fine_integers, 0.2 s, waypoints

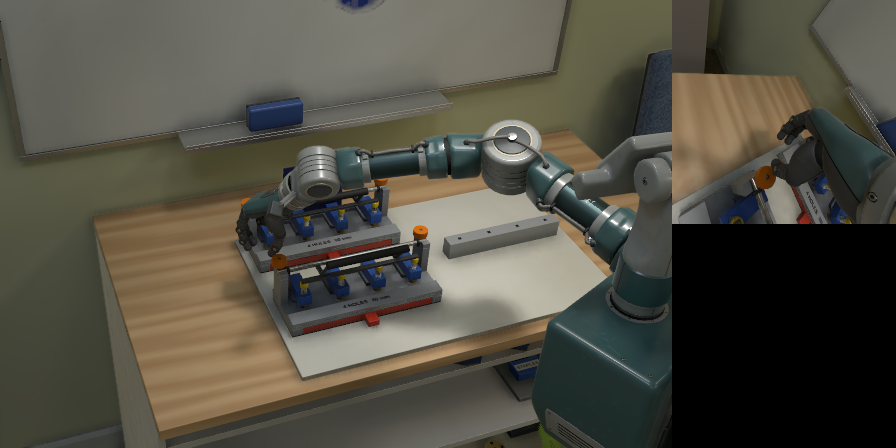R 723 82 123, 0 0 -100, 97 26 0, 32, tips 16 26 123, 24 73 126, 7 73 125, -10 40 64, -22 39 58. Camera -320 953 1197, 56 -57 -60, -69 -72 4
72326,8208,12265,-19114,-24900,-6,3215,1607,2561,12285,2426,7266,12553,652,7288,12519,-966,4041,6377,-2160,3934,5847

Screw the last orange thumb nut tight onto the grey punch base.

70811,6782,12202,-19082,-24931,-32,3604,1285,2208,12379,2423,7271,12550,649,7294,12516,-965,4040,6580,-2138,3935,5866
